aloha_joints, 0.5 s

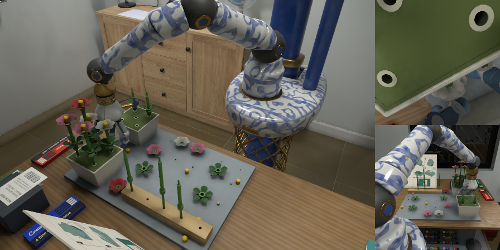R joints 19 56 -32 79 33 54 -87, 493 -347 828, 0 0 -100, 89 47 0, 64, tips 0 34 130, 37 22 147, -37 22 147. Torso joints 522. Base. Camera 968 263 1426, -67 -44 -60, -54 84 -1
[0.336, 0.982, -0.563, 1.379, 0.576, 0.951, -1.520, 0.45, 0.000, 0.034, 0.130, 0.037, 0.022, 0.147, -0.037, 0.022, 0.147, 0.522, 0.000, 0.000, 0.000]

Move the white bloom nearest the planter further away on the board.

[0.333, 1.007, -0.567, 1.379, 0.600, 0.933, -1.534, 0.41, 0.000, 0.033, 0.131, 0.034, 0.020, 0.147, -0.034, 0.019, 0.147, 0.522, 0.000, 0.000, 0.000]
